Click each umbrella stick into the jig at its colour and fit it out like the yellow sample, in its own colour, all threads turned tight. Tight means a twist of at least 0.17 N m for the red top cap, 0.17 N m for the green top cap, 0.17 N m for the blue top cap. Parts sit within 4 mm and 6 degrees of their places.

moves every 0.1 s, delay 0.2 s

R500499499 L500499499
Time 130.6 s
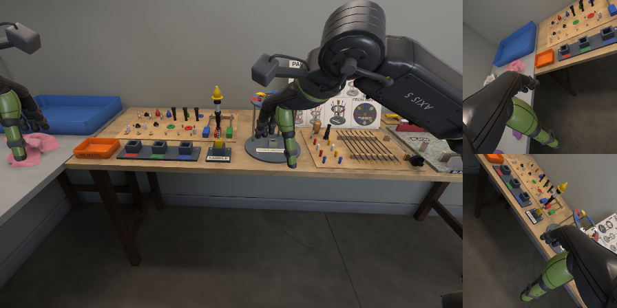C533 R521559347501600501463500593096t515488623i521606624m504606625r487607622l472604602e598546316 L406553342500600499538499407096t515512623i521394624m504394625r487393622l472396602e385544262 E478533

hold
Li501500500r500511501l500502501
Li502500500m501500500r500542494l502524507
Li502500500m502500500r502563467l506554496
Lr503550448l507560468
Ll505537455
Ll501510465
Ll500500486
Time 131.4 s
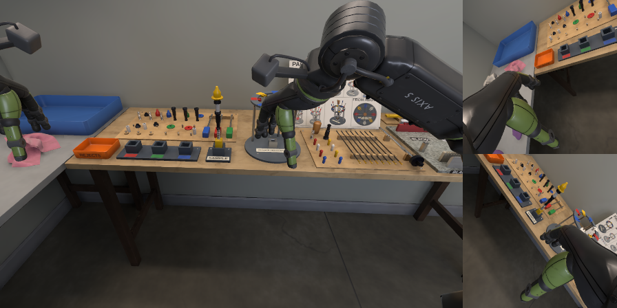C533 R521559347501600500463500593096t515488623i521606624m504606625r487607622l472604602e598546316 L406553342500600499538499407096t515512623i523395624m506394625r489457590l477451597e386544262 E478533

Lr500499495l500499494
R500497499 L500497499
R500493499e500494500 L500493499e500494500
R499487498e500487500 L500487498e499488500
R499481498e500482500 L500481498e499482499
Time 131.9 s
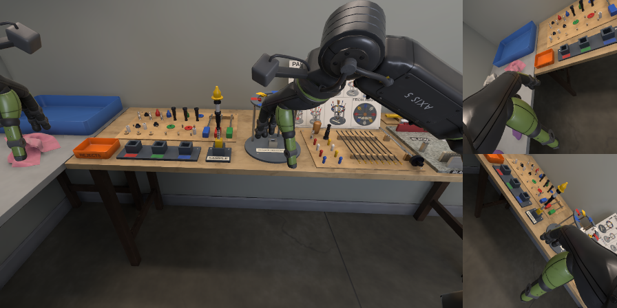C533 R522559347501600500463500593096t515488623i521606624m504606625r487607622l472604602e598546316 L406553342500600499538499407096t515512623i523394624m506394625r490460567l479461560e386543262 E478533

R500477499e499479500 L499477499e500479500
R500472499e498477501 L499473499e502476501
R500474499e498478501 L500474499e501478501
R500477499e499479500 L500477498e501479501
R500479499e500480500 L500480499e500481500
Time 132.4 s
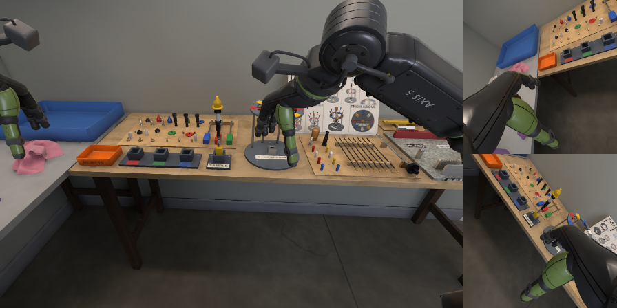C533 R521558347500600500462500593096t515488623i521606624m504606625r487607622l472604602e598545316 L406551342500600499538500407096t515512623i523394624m506394625r490460566l479461560e386543262 E478533

R500479499e500481500 L500480499e500481500
R500480499e500481500 L500480499e500481500
R500481499e500481500 L500480498e500481500
R500481498e500481500 L500481498e499482500
R500479498e500480500 L499479499e500480500
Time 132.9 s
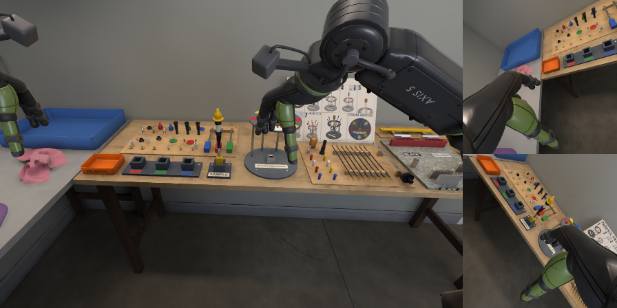C533 R521557347501600500462500593096t515488623i521606624m504606625r487607622l472604602e597545316 L406551342500600499538499407096t515512623i523394624m506394625r490460566l479461560e386542262 E478533

R500478499e500480500 L499479499e500480500
R500480499e500481500 L500480498e500481500
R500480499e500481500 L500481498e500482500
R500480498e500482501 L500480499e500482501
R500479498e499480501 L500479499e500480501
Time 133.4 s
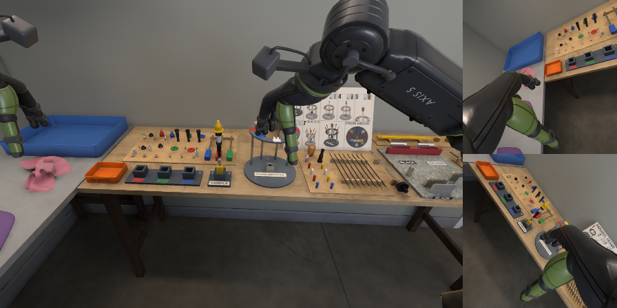C533 R522557347501600500463500593096t515488623i521606624m504606625r487607622l472604602e598545316 L406551342500600499538499407096t515512623i523394624m506394625r490460566l479461560e386543262 E478533

R499477499e500478500 L500477499e500478500
R500480499e500479500 L500480498e500480500
R500485498e502483499 L500485498e498484499
R500491498e501489500 L500491498e499490500
hold
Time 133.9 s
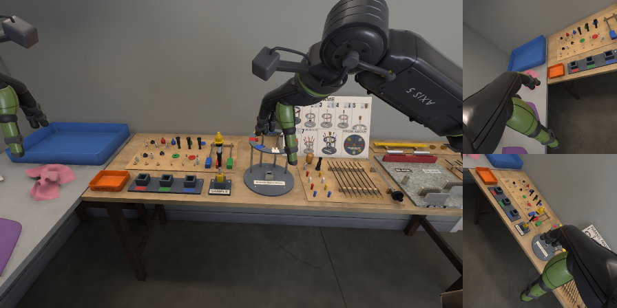C533 R522558347501600500463500593096t515488623i521606624m504606625r487607622l472604602e598545315 L406552342500600499538499407096t515512623i523394624m506394625r490460566l479461560e386543262 E478533

hold
hold
hold
hold
B501500499
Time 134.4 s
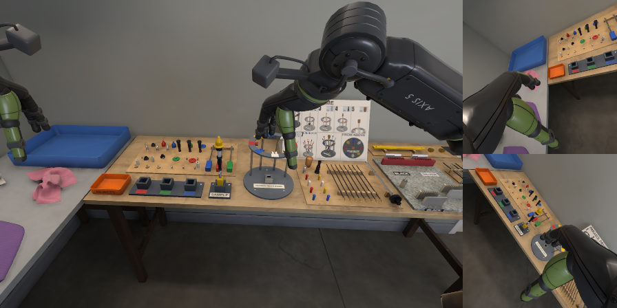C533 R522559347501600500463500593096t515488623i521606624m504606625r487607622l472604602e598546315 L406553342500600499538499407096t515512623i523394624m506394625r490460566l479461560e385544261 E478533

B505501498
B511502495
B517503492
B523504489
B529505487
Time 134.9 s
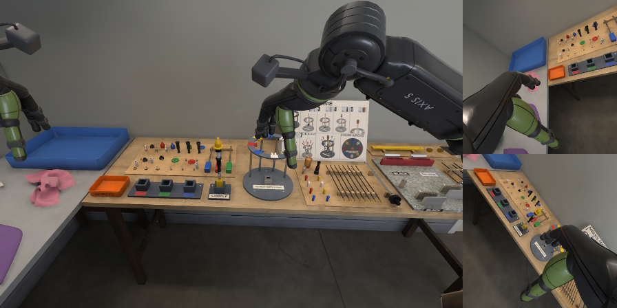C533 R521559347500600501463500593096t515488623i521606624m504606625r487607622l472604602e598546316 L406553342500600500538500407096t515512623i523394624m506394625r490460566l479461560e385544261 E478533

B534506484
L499499500 B538507482
B543507480
B546508478
B550508476
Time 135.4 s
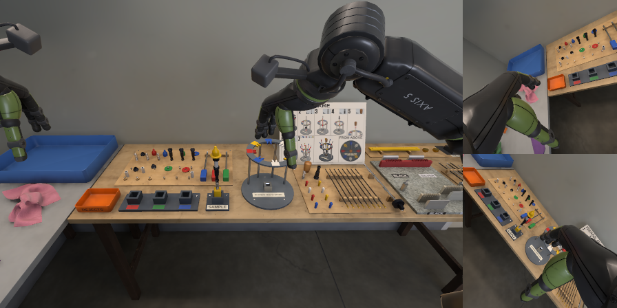C533 R521559347501600500463500593096t515488623i521606624m504606625r487607622l472604602e598546315 L406553342500600499538499407096t515512623i523394624m506394625r490460566l479461560e386544259 E478533

B553509475
B556509474
B558509473
B560509472
B560510472
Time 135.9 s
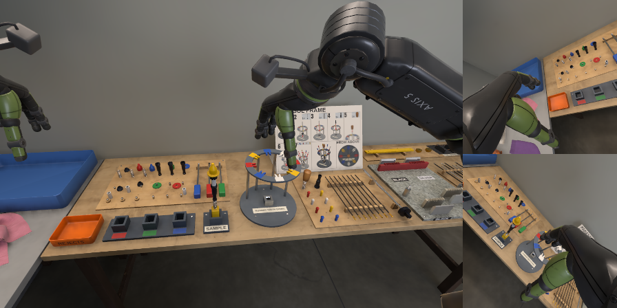C533 R521559347501600500463500593096t515488623i521606624m504606625r487607622l472604602e599546314 L406553342500600499538499407096t515512623i523394624m506394625r490460566l479461560e387544258 E478533

B559510472
B558510472
B557509473
B556509474
B553509475
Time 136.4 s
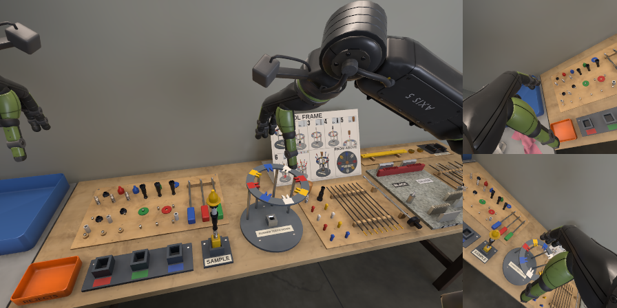C533 R522559347501600500463500593096t515488623i521606624m504606625r487607622l472604602e599546313 L406553342500600499538499407096t515512623i523394624m506394625r490460566l479461560e387544257 E478533

B550508476
B547508478
B542507481
B538507482
B533505484
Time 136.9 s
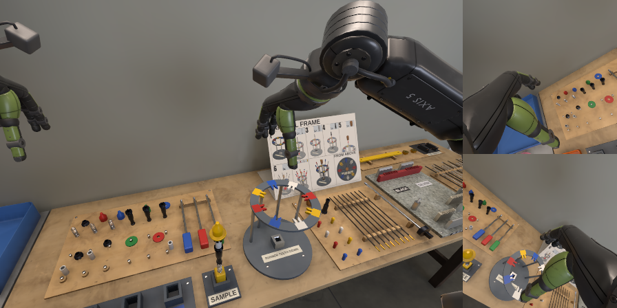C533 R522559346501600500463500593096t515488623i521606624m504606625r487607622l472604602e599546313 L406553342500600499538499407096t515512623i523394624m506394625r490460566l479461560e387544258 E478533

B528505487
B522504490
B516503492
B510502495
hold
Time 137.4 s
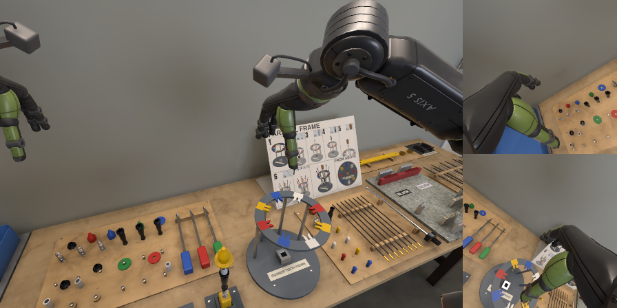C533 R522559346501600500463500593096t515488623i521606624m504606625r487607622l472604602e599546314 L407553341500600499538499407096t515512623i523394624m506394625r490460566l479461560e386544259 E478533

hold
hold
hold
hold
hold
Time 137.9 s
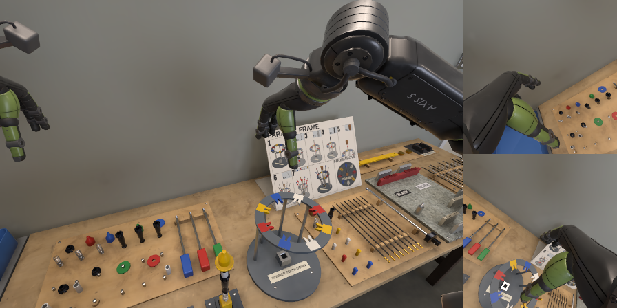C533 R522559347500600501463500593096t515488623i521606624m504606625r487607622l472604602e598546315 L406553342500600500538500407096t515512623i523394624m506394625r490460566l479461560e385544262 E478533

hold
hold
hold
hold
E501501
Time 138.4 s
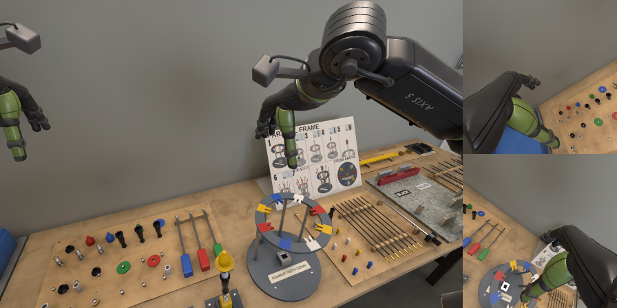C533 R522559347501600500463500593096t515488623i521606624m504606625r487607622l472604602e598546315 L406553342500600499538499407096t515512623i523394624m506394625r490460566l479461560e386544261 E478533

E517512
E543531
E570550
E581557
E568548
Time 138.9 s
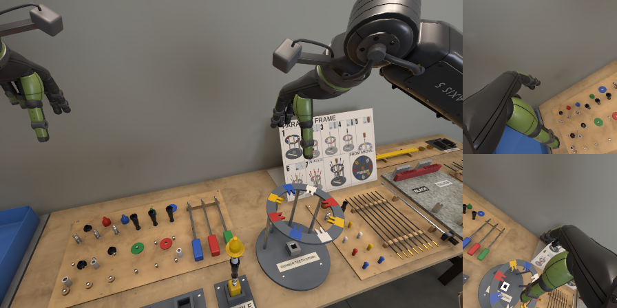C537 R533558344501600500472500596096t515488623i521606624m504606625r487607622l472604602e606545305 L418552351500600499528499404096t515512623i523394624m506394625r490460566l479461560e389542273 E484537

hold
hold
hold
hold
hold
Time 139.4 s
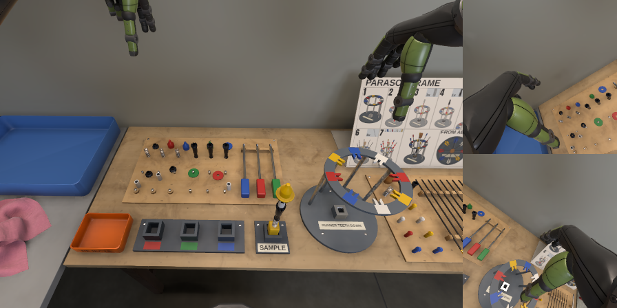C549 R563554333501600500499500600096t515488623i521606624m504606625r487607622l472604602e622541275 L454548370500600499501499400096t515512623i523394624m506394625r490460566l479461560e405539303 E500549

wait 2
B502499500
B509497500
B516495500
B516495500
hold
